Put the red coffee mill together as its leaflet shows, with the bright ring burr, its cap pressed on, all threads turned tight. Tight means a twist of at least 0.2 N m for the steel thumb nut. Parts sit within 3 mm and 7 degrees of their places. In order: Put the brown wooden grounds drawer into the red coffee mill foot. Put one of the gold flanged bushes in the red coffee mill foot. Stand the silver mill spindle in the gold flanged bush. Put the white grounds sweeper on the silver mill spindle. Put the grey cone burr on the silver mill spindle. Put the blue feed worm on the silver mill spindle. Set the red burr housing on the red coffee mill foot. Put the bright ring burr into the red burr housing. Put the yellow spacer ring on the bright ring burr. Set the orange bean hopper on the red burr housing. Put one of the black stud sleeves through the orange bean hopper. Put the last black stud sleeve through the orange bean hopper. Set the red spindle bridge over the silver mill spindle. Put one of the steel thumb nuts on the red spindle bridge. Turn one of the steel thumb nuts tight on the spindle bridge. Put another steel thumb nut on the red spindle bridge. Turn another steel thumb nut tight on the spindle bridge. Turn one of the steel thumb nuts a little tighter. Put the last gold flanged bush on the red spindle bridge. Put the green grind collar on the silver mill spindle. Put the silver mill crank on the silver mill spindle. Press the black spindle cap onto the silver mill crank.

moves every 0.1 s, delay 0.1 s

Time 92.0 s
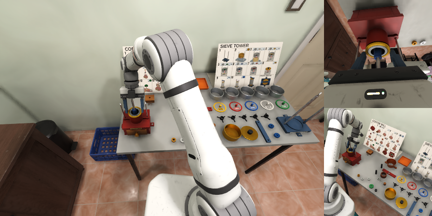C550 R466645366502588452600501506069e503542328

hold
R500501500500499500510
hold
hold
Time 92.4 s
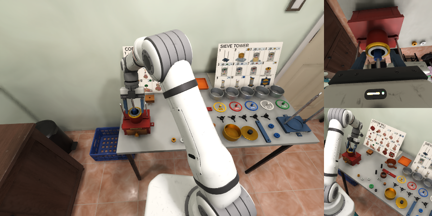C550 R466645366503588452600501507076e503543328

hold
hold
hold
R500490503
R501480508
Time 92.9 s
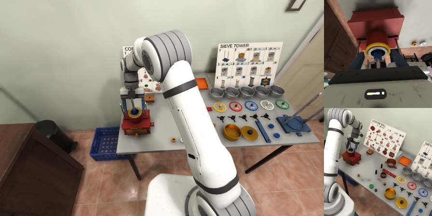C550 R466643367503588452600501507079e503542328

R503470514501499500500
R507469518501498500531
R518478522503494501500
R530493524505489501500
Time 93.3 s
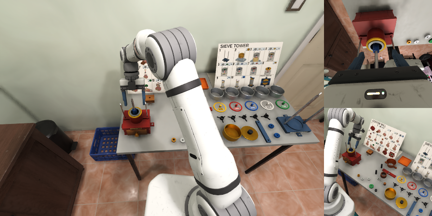C550 R471633375504589455599501513093e506540327

R542506527507485501500
R549514528508483501500
R553517530509482502500
R554518530509481503500
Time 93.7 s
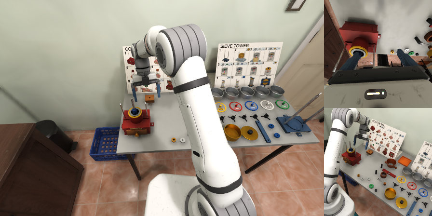C550 R488637385511593466595501533110e513540330

R553518530509481503500
R552518529508481504500
R551518530508481504500
R552518530508482505500
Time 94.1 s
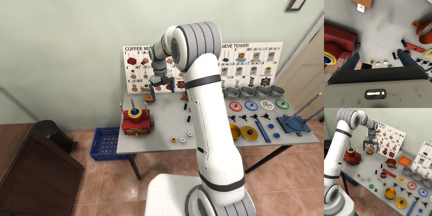C550 R511645399513597481581501559110e522540333

R551517530508482505500
R551517529508482506500
R550517529507481506500
R550517529506481506500
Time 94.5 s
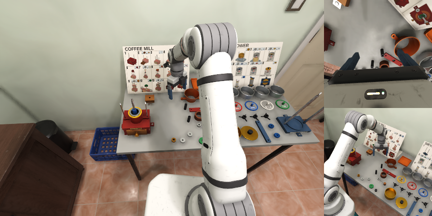C550 R532652411508599494563500578110e533542337

R547516527506483506500
R542514524505485506500
R532510518504488505500
R522507513502491503500
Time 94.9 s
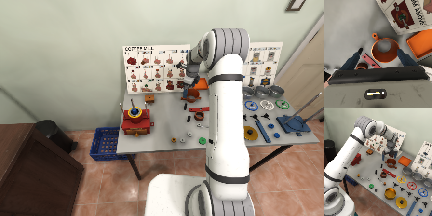C550 R546657419501600500548499588110e543547342

R511503507
R505501502501498501500
R501500500
hold
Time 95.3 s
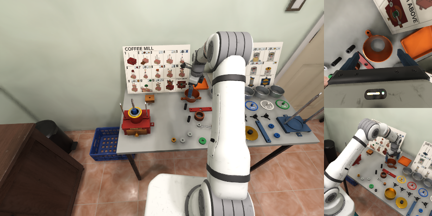C550 R549658421499600501544499590110e545549343

hold
hold
hold
R500508500
R500517500
